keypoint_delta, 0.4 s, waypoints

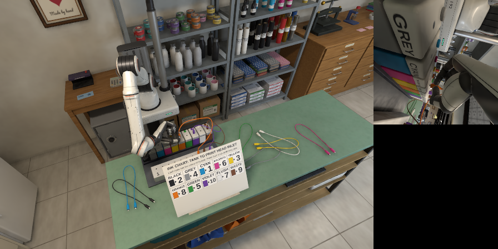R -108 978 834, 89 42 17, -18 -3 98, 0, tips 22 53 155, 26 79 158, 9 64 89, -15 62 79, -32 60 72. Base. Camera 1960, -5 73 69, 100 7 0

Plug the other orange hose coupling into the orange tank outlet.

R500509500500502495499502504t508523487i506476483m500500499r500500500l501500500 B500500500
